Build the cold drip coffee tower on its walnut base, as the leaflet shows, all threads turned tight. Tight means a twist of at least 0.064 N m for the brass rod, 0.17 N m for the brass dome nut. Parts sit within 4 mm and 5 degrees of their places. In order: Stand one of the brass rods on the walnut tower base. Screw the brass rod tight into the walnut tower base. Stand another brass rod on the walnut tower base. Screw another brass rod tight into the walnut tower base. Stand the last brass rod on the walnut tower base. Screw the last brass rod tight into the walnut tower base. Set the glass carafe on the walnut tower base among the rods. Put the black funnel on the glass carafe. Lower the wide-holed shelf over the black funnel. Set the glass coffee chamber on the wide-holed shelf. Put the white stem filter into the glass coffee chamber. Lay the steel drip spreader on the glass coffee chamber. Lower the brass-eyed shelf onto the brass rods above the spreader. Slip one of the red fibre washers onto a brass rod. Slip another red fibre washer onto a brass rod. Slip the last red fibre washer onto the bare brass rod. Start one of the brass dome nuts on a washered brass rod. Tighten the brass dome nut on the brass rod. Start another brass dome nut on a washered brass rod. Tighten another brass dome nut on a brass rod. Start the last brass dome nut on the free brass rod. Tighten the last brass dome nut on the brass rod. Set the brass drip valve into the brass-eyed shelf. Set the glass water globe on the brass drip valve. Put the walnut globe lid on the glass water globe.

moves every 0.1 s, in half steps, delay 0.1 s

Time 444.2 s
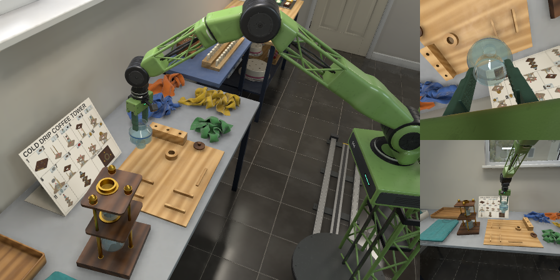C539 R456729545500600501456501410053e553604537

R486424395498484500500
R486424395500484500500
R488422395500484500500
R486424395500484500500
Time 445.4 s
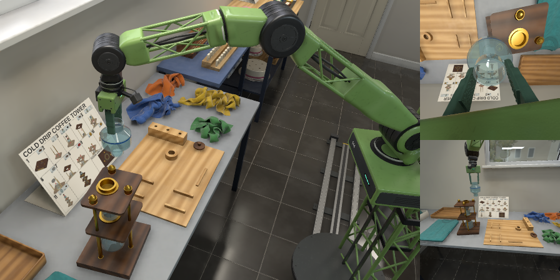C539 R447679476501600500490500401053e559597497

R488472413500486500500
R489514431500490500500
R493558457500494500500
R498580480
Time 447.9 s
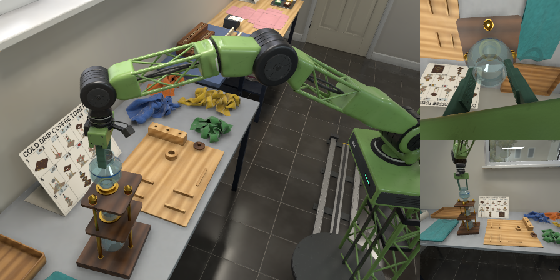C539 R444693454501600500500500400052e554611484

R498462500
R500470498
hold
hold
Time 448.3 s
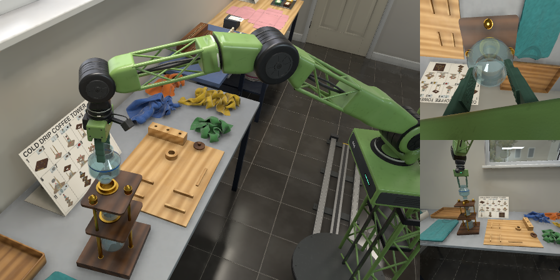C539 R444687454500600500500500400052e555610485

hold
R502512500500500496500
R502526500501500492500
R500532500
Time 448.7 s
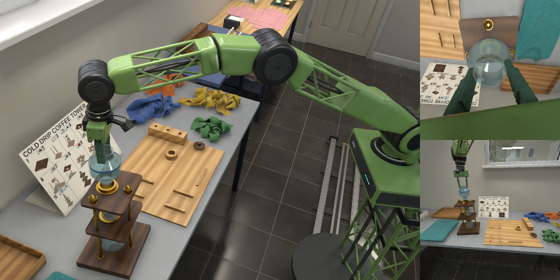C539 R444690454502600500500500400052e554611484

R500526502
R502522502
R500524500
R500518500
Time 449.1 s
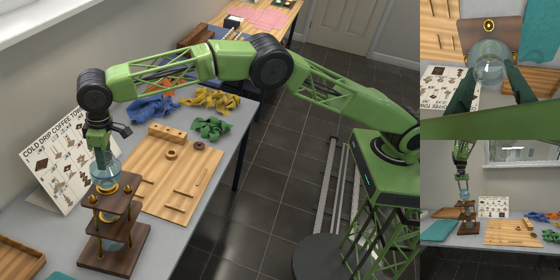C539 R444696454503600500500500400052e552614484

R500508500
hold
hold
R500502500500500500511
hold
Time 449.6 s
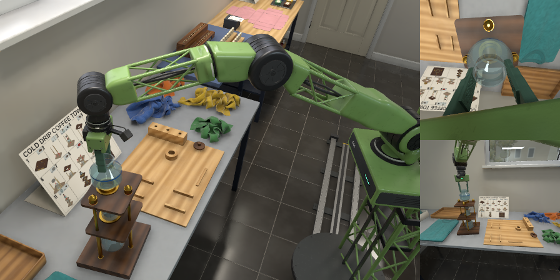C539 R444697454503600500500500400052e552615484

hold
hold
hold
hold
hold
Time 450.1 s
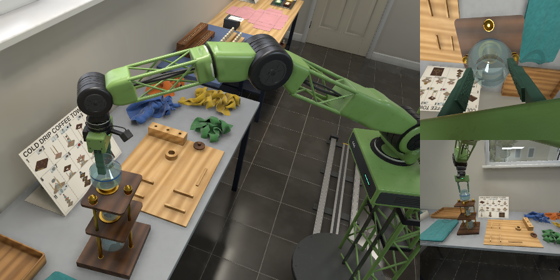C539 R444698454503600500500500400064e552615484

R500482500
R500462500
R504434504
R505422510
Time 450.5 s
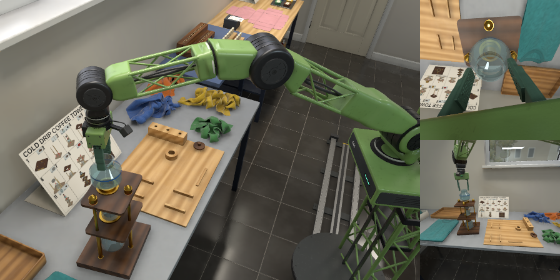C539 R444692454503600500500500400064e552614484

R516440531500504500500
R528476554500506500470
R538516575500508500500
R544546586500510500500
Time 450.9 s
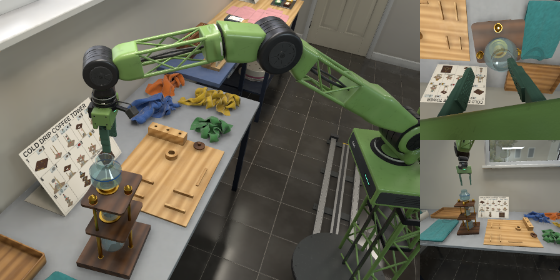C539 R448682463503600500497500400061e557604489

R547566594500512500500
R551570596500512500500
R551570598500510500500
R549572596500510500500
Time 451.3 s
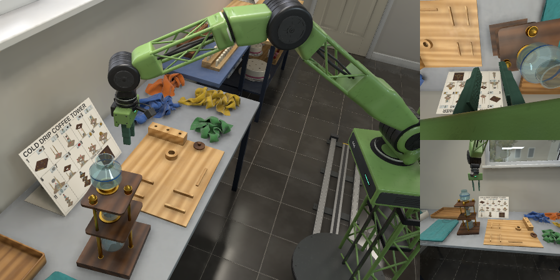C539 R459696483503600499489499401034e563591500

R549574596502510500500
R551572598502512500500
R551570598500512500500
R549572598500510500500
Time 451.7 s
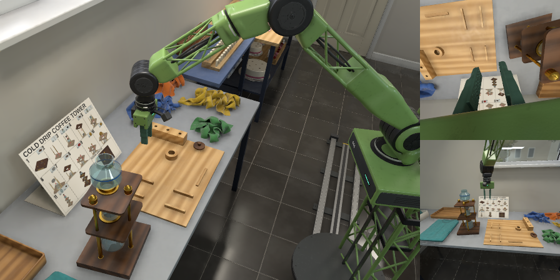C539 R468710502502600499482500402034e565586512

R549574596500510500500
R549574596502510500500
R551572598502512500500
R551572598500512500500
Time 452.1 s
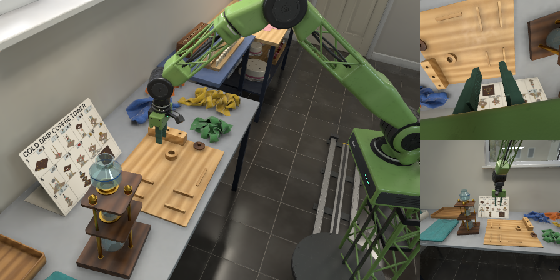C539 R480729526502600499473500404034e564586524

R549572596500510500500
R549572596502510500500
R549572596502510500500
R551572598500512500500
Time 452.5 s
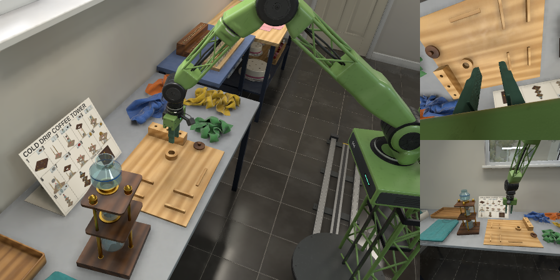C539 R491744547501600500465500406034e562589538

R549572598500512500500
R551572598502510502500
R551572598502510502500
R549572598500510500500
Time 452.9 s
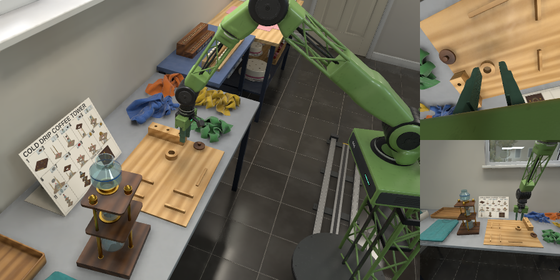C539 R501758566501600499458500409034e560596554

R549572596500512500500
R549572596502512500500
R547568592502510500500
R544562584500508500500
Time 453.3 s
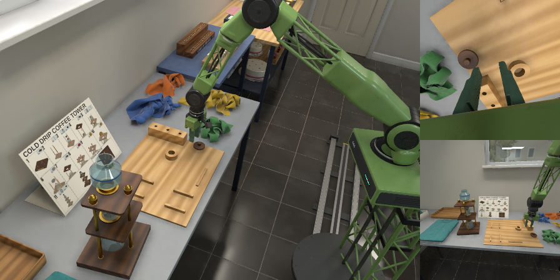C539 R512774587500600500451500413034e559606572

R534546561500506500500
R519528538502504500500
R509512517502502500500
hold
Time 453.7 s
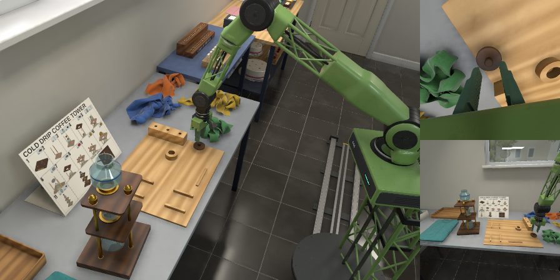C539 R519785601500600500447500415034e559614584

hold
hold
hold
hold
R500518498
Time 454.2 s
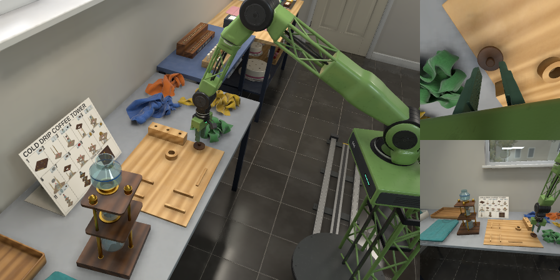C539 R519785602500600500446500416034e559614585

R500534498
R500540498
R502534500
R502524500
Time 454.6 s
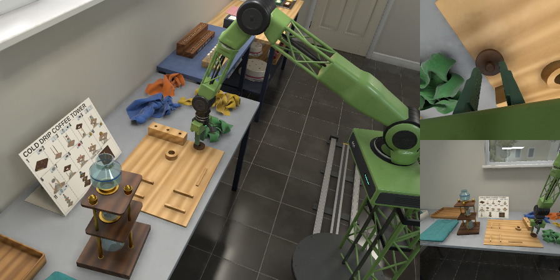C539 R519791601500600500446500416034e557619586

R498514502
R500504500
hold
hold
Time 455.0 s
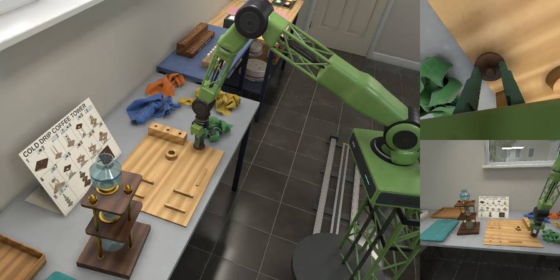C539 R520794601500600500446500416034e556622586

R500500500500498500466
hold
hold
hold
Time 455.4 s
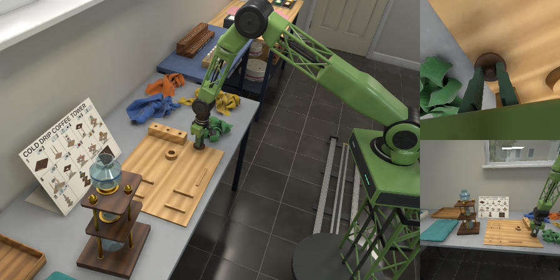C539 R520794601500600500447500415024e556622586

hold
hold
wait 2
R498486496
R493472489
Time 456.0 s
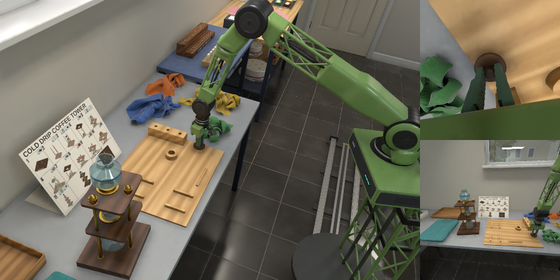C539 R520794601500600500447500415018e556622586

R482454467500496500500
R472442444500492500500
R464432425500488500500
R456428416500488500500
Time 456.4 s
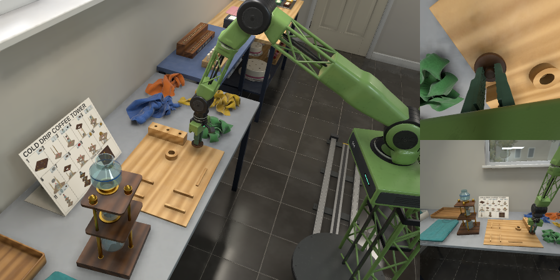C539 R516785594500600500450500414018e557614579

R453426408498488500500
R451422404498486500500
R451420404500486500500
R451422404500486500500
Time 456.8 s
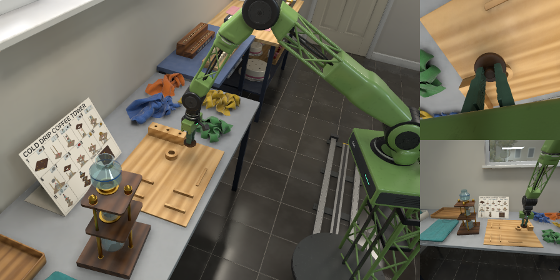C539 R508771578500600500457500410018e558603562

R451422404500486500500
R451422404500486500500
R449422404500486500500
R451424404498486500500
